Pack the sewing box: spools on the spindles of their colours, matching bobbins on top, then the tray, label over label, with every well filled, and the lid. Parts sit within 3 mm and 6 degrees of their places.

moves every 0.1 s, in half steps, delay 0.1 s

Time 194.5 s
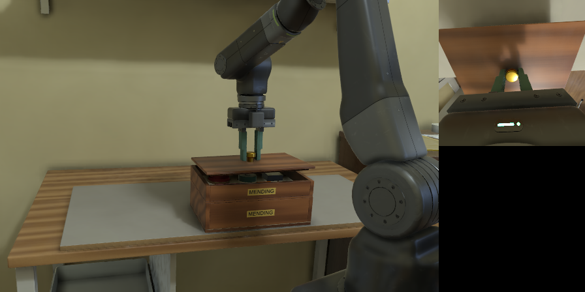C513 R519571505503600496595498530027e548457439

R502510497
R501510498
R500506497
R498502496
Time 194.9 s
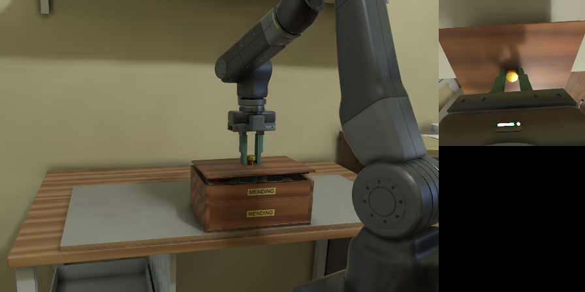C513 R519573505503600496595498530027e547457440

R498502496499500502500
R501504498499500504500
R502504501
R502502504502500501500
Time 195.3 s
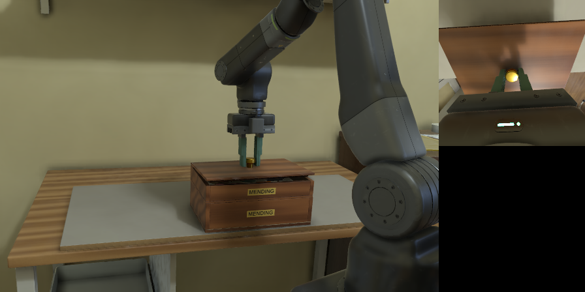C513 R519575504502600495595500530027e547458441

R502502501504500501500
R501502498506500502500
R502502497508500503500
R502502497
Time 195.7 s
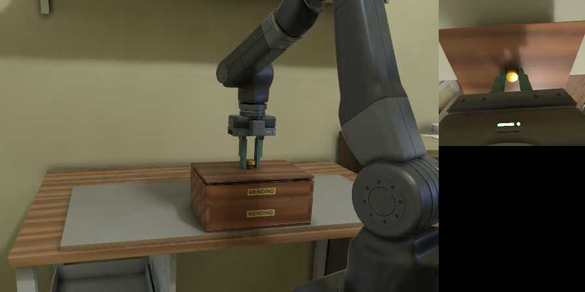C513 R519576505501600498595500530027e547458441

hold
hold
hold
R501500498502500501518
hold
